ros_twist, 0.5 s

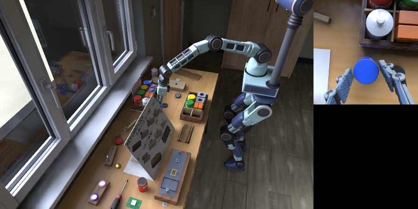R 640 375 90, 18 4 -98, 32 -95 2, 62. Base. Camera 214 1586 1214, 26 -71 -66, -95 -31 -3

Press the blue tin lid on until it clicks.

twist: {linear: {x: 0.014, y: 0.004, z: 0.030}, angular: {x: 0.01, y: 0.02, z: 0.00}}
gripper: {position: 0.062}
cmd_vel: {linear: {x: 0.000, y: 0.000}, angular: {z: 0.000}}
